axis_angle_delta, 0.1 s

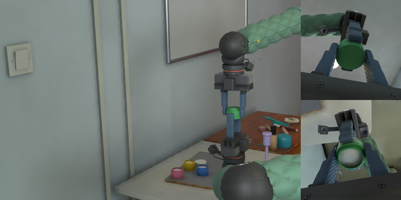R 590 360 316, 0 0 -100, -98 -21 0, 46. L 591 360 304, 0 0 100, -21 98 0, 44. Camera -227 1612 717, 67 -71 -23, -74 -68 -4

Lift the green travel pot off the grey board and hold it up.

right position: 0.0 0.0 0.0; rotation: -0.45 -0.89 0.01 0.5; gripper: 6.2
left position: 0.0 0.1 0.0; rotation: -0.97 0.00 -0.22 0.1; gripper: 4.0
